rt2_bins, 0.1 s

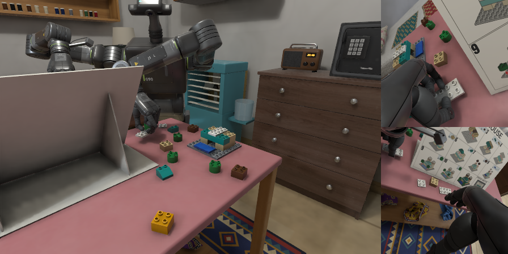R 465 -255 149, 0 0 -100, 90 44 0, 96, tips 15 -12 123, 21 106 124, 4 106 125, -13 107 122, -28 104 102. L 536 23 26, 0 0 -100, -57 -82 0, 7, tips 17 -31 107, 18 -62 108, 6 -44 64, -10 -41 57, -21 -41 52. Base. Camera 1223 198 317, -93 -3 -36, -3 100 0

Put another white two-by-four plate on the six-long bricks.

0 128 128 128 128 128 128 0 128 128 128 128 128 128 128 128 128 128 128 128 128 128 128 132 148 133 128 128 125 255 128 128 128 128 128 128 128 128 128 128 128 128 128 128 128 128 128 128
